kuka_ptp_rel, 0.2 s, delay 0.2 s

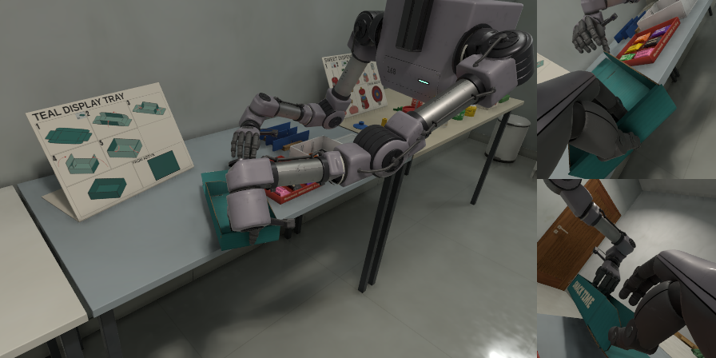R joints -1 22 110 95 -58 -65, 477 -143 872, 35 66 -67, 31 59 74, 38, tips 15 20 124, 23 73 125, 5 74 125, -13 73 122, -34 74 109. L joints 53 -3 40 46 -106 -99, 578 108 816, -9 -19 -98, 34 92 -21, 0, tips 16 -36 125, 21 -53 125, 5 -50 123, -11 -47 120, -29 -50 109. Torso joints 408. Base. Camera 883 762 1378, -40 -77 -49, -90 43 6

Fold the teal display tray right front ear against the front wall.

R: PTP_REL {A1 1.55, A2 -1.02, A3 -1.68, A4 -0.71, A5 -0.83, A6 -0.18}
R: GRIP(38.1)
L: PTP_REL {A1 -0.14, A2 0.00, A3 0.24, A4 0.02, A5 -0.09, A6 0.08}
L: GRIP(0.1)
